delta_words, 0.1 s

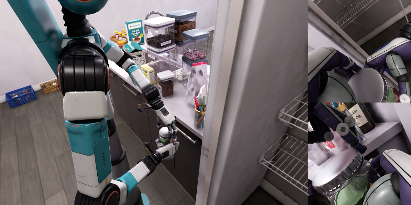R 3 749 667, -1 31 95, 100 -1 2, 78, tips 16 3 123, 20 100 120, 4 93 123, -13 95 120, -28 92 103. L 4 685 665, 0 100 0, -72 0 70, 69, tips 20 -6 123, 22 -91 122, 4 -88 123, -8 -29 64, -17 -31 56. Camera 1650, -5 59 80, 100 9 0

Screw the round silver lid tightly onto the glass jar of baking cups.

R right 1 up 1 away 1 ccw 1 close 15t502546489i501486503m501483499r501491501l500500500 L left 2 near 1 cw 5 close 15t490454486i501528500m502525495r500500499l500500501
